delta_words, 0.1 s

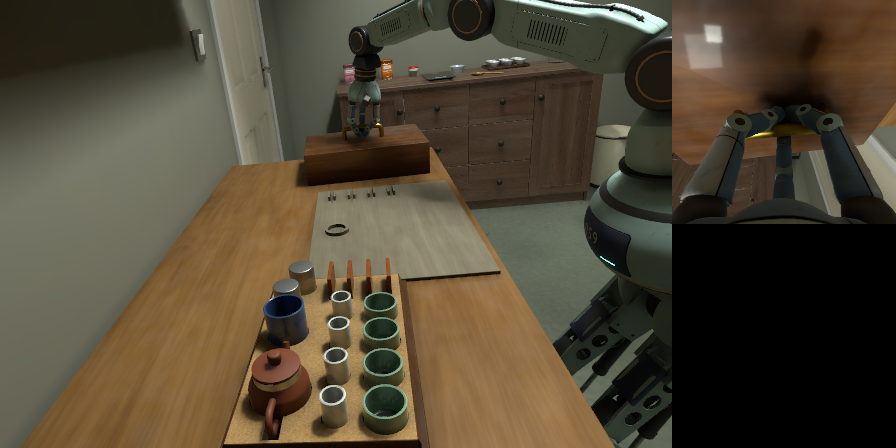R 43 321 1344, -12 99 12, -86 -17 48, 2, tips 0 -8 147, 9 5 147, -8 5 148. Base. Camera 437, -4 41 91, 99 11 0

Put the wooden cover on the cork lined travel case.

R left 1 up 6 near 3 close 2t500504500i496498499m502498498 B500500500
